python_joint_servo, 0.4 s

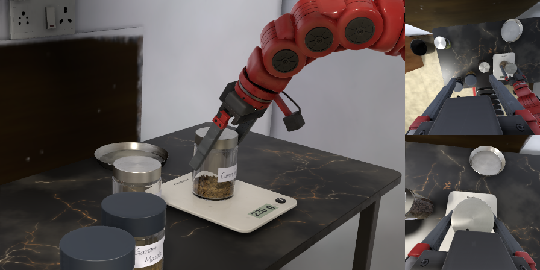R joints -42 2 28 22 35 -25 44, 623 -74 831, 49 0 -87, 0 -100 0, 80. L joints 33 35 -21 3 11 -37 13, 696 172 1148, 0 0 -100, 0 -100 0, 80. Torso joints 783. Camera 38 737 1180, 57 -76 -30, -79 -61 6
right.servo_j([-0.735, 0.043, 0.483, 0.392, 0.614, -0.437, 0.761])
right.gripper.move(0.080)
left.servo_j([0.575, 0.613, -0.370, 0.047, 0.195, -0.650, 0.220])
left.gripper.move(0.080)
torso.move(0.783)

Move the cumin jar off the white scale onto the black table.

right.servo_j([-0.749, 0.046, 0.479, 0.382, 0.606, -0.431, 0.747])
right.gripper.move(0.056)
left.servo_j([0.573, 0.613, -0.369, 0.046, 0.195, -0.649, 0.219])
